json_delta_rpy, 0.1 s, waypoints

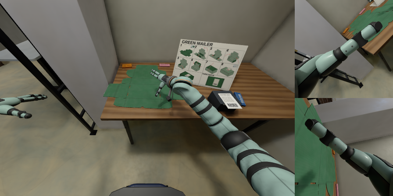R 696 -88 893, 65 -6 -75, 55 72 42, 81, tips 103 1 26, 22 120 82, 3 129 86. L 377 401 985, 0 0 -100, -100 0 0, 81, tips 103 -2 27, 22 -120 82, 3 -129 85. Base. Head 0 34. Camera 200 1 1278, 68 0 -74, 0 -100 0

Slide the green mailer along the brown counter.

{"right": {"position": {"x": -20.0, "y": -30.0, "z": -60.0}, "rotation": {"roll": 9.6, "pitch": 24.9, "yaw": -21.0}, "thumb": {"thumb_x": 0.0, "thumb_y": -0.1, "thumb_z": -0.1}, "index": {"index_x": 0.1, "index_y": 1.3, "index_z": -0.8}}, "left": {"position": {"x": 0.1, "y": 0.0, "z": -0.1}, "thumb": {"thumb_x": -0.2, "thumb_y": 1.7, "thumb_z": -1.0}, "index": {"index_x": 0.5, "index_y": -0.7, "index_z": -1.3}, "middle": {"middle_x": 0.0, "middle_y": 0.0, "middle_z": -0.1}}, "base": {"forward": -0.2, "left": 1.0, "turn_left": 0.1}, "head": {"pan": 0.4, "tilt": 0.0}}
